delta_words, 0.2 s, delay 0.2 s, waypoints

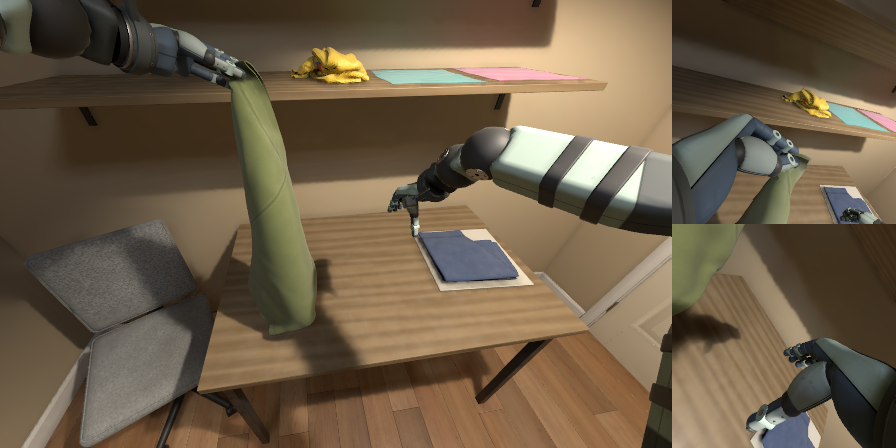R 156 353 464, 0 100 0, -34 0 94, 81, tips 13 -11 103, 18 89 104, 3 90 105, -10 90 102. L -150 50 444, 85 42 31, 34 0 -94, 0, tips 10 -32 105, 18 -41 105, 3 -42 106, -11 -39 102. Base. Head -5 38. Camera 1514, 0 62 79, 100 0 0

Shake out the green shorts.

R right 1 down 1 tipaway 0t500500500i500501499m500501500r500500500 L up 1t507466482i497521489m501512493r500500500 B501500500
